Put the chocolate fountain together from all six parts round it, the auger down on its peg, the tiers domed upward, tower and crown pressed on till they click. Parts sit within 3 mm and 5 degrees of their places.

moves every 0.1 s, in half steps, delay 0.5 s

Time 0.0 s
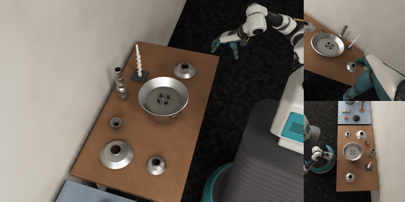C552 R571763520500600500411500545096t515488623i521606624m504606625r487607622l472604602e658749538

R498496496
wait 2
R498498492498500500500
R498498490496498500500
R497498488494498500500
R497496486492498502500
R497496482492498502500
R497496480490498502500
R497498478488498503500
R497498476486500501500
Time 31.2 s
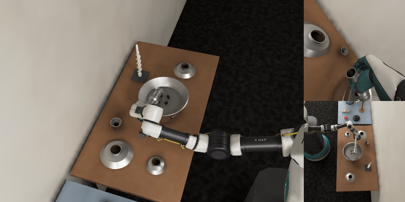C552 R469810463519590539410500543035t515520625i521570625m504570626r487569622l472574609e554788409

Rt503532490i499486495m500490497r501496498
Ri499485495m500489496r501493498
Rt503529491r501494498
hold
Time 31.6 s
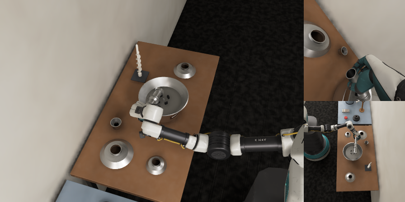C552 R469810463519590539410500543033t515520624i521568626m504569625r487564622l472566610e554788409

hold
R506476500492502504500
R508454506482502509500
R509440512477502513500
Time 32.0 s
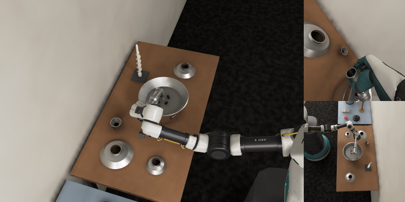C552 R469810463519590540410500543031t516522624i521568625m504569625r488564622l472565609e554788409

R511438516475502513500
R511440518474502511500t500530491
R511442520476502511500
R511444524476502511500
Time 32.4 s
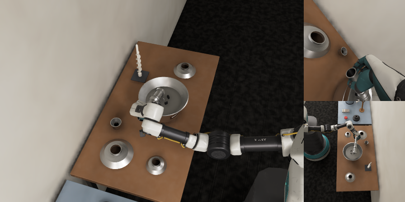C552 R470806464516593534410500543031t516522624i521568625m504568625r488563622l472565609e554787411

R511444524475502513500
R513444525475502513500
R515450527477502513500
R515454531477504513500
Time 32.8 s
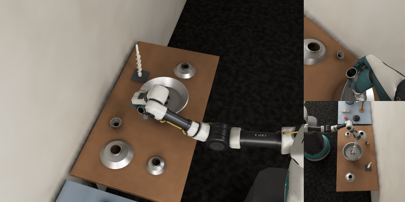C552 R471795467508598516410500545031t516522624i521568625m504568625r488562622l472565609e554781418

R516458533476504511500
R518460535476504511500
R520460537477504513500
R522462537477504515500
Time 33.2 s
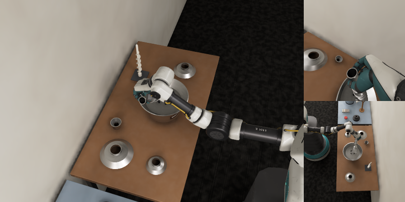C552 R473784473498600497411500546031t515523624i521568625m504569625r488562622l472565609e555774427

R524464537477506515500
R528470533479506513500
R529470531479504513500m501488495r500499500
R533474528479504513500
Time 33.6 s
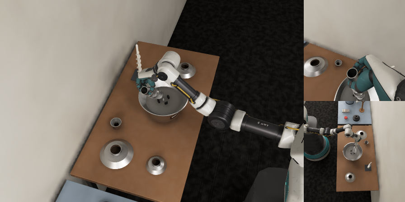C552 R476776481489597479412500548031t515523624i521568625m504569626r488562622l472565609e559768437

R537478528477506513500
R539486526477506513500
R539488524479506515500
R541492524479508515500
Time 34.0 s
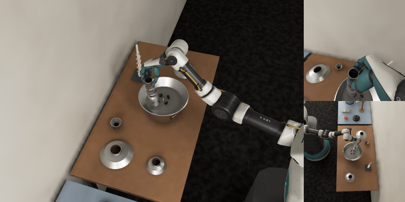C552 R481770488478590464414500551030t515523624i521568625m504569626r488560621l472565609e564766445

R541494526479508515500
R539496528479506515500
R533498526481506513500
R525498521484504511500t503529491r500498499
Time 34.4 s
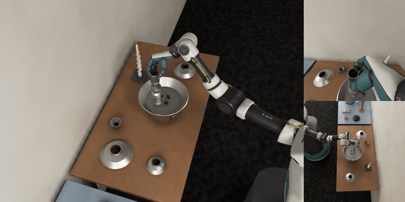C552 R488767494467580450417500555030t515523624i521568625m504569625r488561621l472565609e572771454

R519498513490502508500
R510496506496502504500
hold
hold
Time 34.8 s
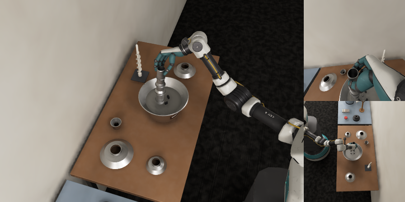C552 R496767500456567441420500560030t515523624i521568625m504569625r488561621l472565609e582777462

hold
hold
R502496496504500498500
R500498496510500494500
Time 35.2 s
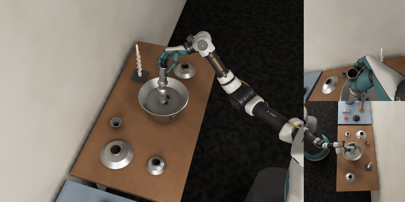C552 R498767502453563439421499561030t515523624i521568625m504568625r488560621l472565609e586778464

R498498494516500491500
R498498494518500491500
R500496494514500493500
R500496496510500496500
hold
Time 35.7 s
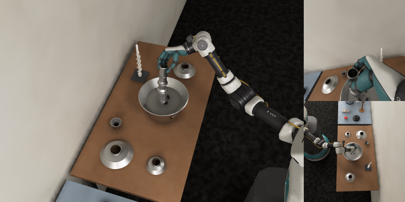C552 R497767502454565440421499561030t515523624i521568625m504568625r488560621l472565609e585778463

R502496496
hold
hold
Rr500497499
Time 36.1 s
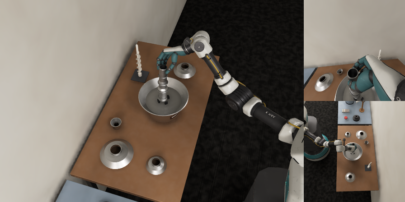C552 R497768502458574447420498561030t515523624i521568625m504568625r488560621l472565609e582777461

hold
hold
R502496496502500498500
R502500496504500496500
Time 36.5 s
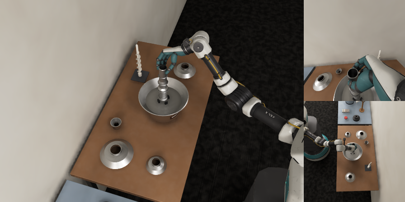C552 R497768502458574448420497560030t515523624i521568625m504568625r488560621l472565609e581777461

R502504496
R502504496502500498500
R504504498
R504506496
R504506498
R502504498
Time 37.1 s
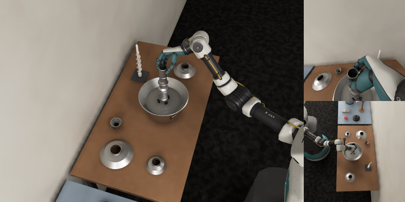C552 R496769502460576449420498560030t515523624i521568625m504568625r487560621l472565609e581777461

R502504496
R502506496
R502506498
R504506496
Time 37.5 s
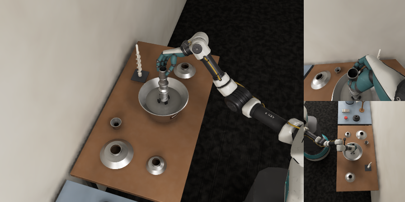C552 R497772502460577450420498560030t515523624i521568625m504568625r487560621l472565609e581779461

R504502496
hold
hold
R502510496t502534488i499482495m500486495r501497499
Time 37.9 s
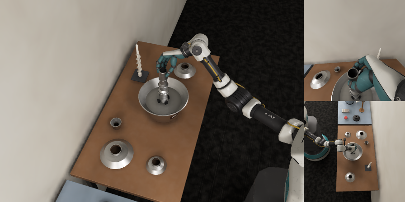C552 R496774502460577450420498560030t515523624i521568625m504568625r487560621l472565609e582780461

R500522496t504546479i499475491m500483493r501495498
R502522498t504547477i499474490m500482492
Rt504549476i499472490m501481492l500497500
hold
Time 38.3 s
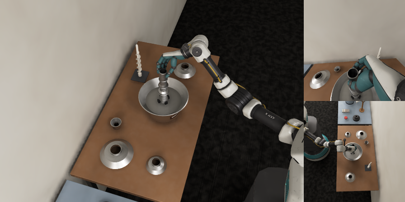C552 R497775502460577450420498560030t515523624i521568625m504568625r487560621l472565609e583781461

hold
R498524496
R498530496
R498534494t504549475i498472489m500483495r500497499
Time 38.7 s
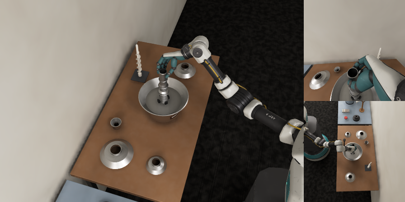C552 R497775502459576450420496560029t517524624i521568625m503568625r488560620l472565609e583782461

R498538496
R498538496
R498536496
hold
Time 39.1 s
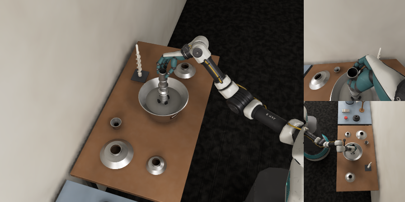C552 R496776502458576450420496560029t518524624i522568626m505568625r488559620l472562609e583782461

hold
R500542496
R500550496
R500546494
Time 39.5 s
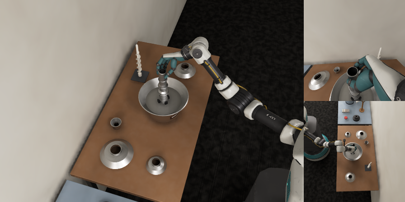C552 R496777502458576451420495560028t521525624i520569626m504568625r488559620l472562609e583783461

R500540494
hold
hold
R498514498
